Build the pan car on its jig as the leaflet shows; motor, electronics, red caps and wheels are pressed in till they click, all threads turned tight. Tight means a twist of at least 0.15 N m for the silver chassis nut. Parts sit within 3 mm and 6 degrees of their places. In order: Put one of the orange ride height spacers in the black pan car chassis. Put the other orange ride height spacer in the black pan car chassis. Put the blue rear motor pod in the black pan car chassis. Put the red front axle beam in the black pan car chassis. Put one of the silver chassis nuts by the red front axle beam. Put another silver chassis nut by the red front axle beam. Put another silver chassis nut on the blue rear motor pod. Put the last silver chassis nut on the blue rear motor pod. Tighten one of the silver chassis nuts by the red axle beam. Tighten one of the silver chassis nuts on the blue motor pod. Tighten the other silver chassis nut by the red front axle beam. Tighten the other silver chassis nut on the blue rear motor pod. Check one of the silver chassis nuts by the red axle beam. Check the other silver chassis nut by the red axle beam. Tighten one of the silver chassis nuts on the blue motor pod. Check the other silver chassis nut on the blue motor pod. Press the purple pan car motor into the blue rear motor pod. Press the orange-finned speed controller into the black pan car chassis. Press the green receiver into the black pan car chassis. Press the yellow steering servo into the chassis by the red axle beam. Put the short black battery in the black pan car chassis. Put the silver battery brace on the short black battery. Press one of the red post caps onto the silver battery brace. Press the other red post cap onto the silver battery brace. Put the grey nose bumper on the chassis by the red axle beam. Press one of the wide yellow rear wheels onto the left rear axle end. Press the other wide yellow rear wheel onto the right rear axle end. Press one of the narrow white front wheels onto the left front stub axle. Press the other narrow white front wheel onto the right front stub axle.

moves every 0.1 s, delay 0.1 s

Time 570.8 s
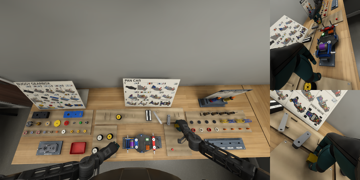C569 R592719254502600500499500600015t515524625i515564626m506544572r490541564e634602191 L463695216499600499418499443017t515476624i515430625m506457574r490460566e364602199 E500569

R500500500m500500497r500500497
Rm500500497
Rm500500497r500500497
R500498500500501500500
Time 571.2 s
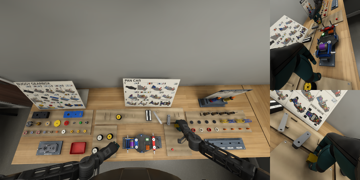C569 R592719255502600500499500600015t515524625i516564625m507544569r490541560e634602191 L463695216499600499418499443017t515476624i515430625m506457574r490460566e364602199 E500569

R500490499500504500500m500500497r500501497
R500481499500509500500
R501480498500518500500i501488497m500500497
R501485497499527500500m500500497r500501499
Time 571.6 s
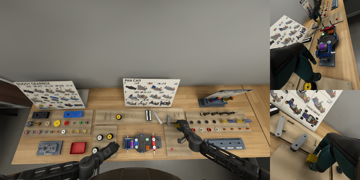C569 R591715254502600500506500600015t515524625i516564625m507544566r490542557e635599191 L463695216499600499418499443017t515476624i515430625m506457574r490460566e364602199 E500569

R500491495499532500500
R500494495500534500500e485521485
R500497495500534499500
R501499496500534499500
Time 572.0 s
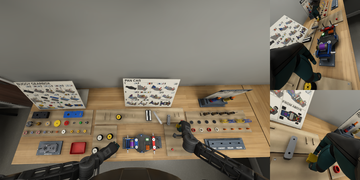C569 R592710252501600499553500585015t515525625i515564626m507544563r490542556e632603186 L463695216499600499418499443017t515476624i515430625m506457574r490460566e364602199 E500569

R501501495500534500500
R501502495500534500500
R500504495500534499500e470530489
R500507496499534499500
